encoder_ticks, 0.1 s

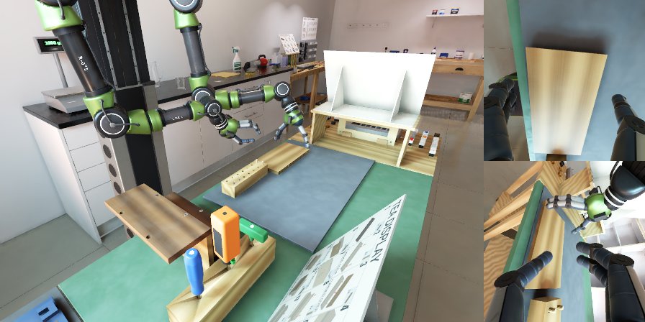R joints -65 2 93 4 -65 23, 344 299 127, 57 73 -37, 44 10 89, 36, tips 0 -27 145, 12 26 146, -12 26 147. L joints 41 0 99 28 -69 134, 441 468 63, 0 0 -100, 100 -3 0, 126, tips 0 82 142, 12 -81 143, -12 -80 143. Torso joints 727. Base. Camera 932 -538 534, -55 70 -46, 79 61 -1
1304,2076,3110,2094,1312,2305,36,0,-27,145,12,26,146,-12,26,147,2512,2047,3171,2365,1260,3577,126,0,82,142,12,-81,143,-12,-80,143,727,0,0,2048

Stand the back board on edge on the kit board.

1304,2077,3110,2094,1312,2305,36,0,-27,145,12,26,146,-12,26,147,2512,2047,3114,2377,1311,3548,126,0,82,141,12,-80,142,-12,-80,143,727,0,0,2048
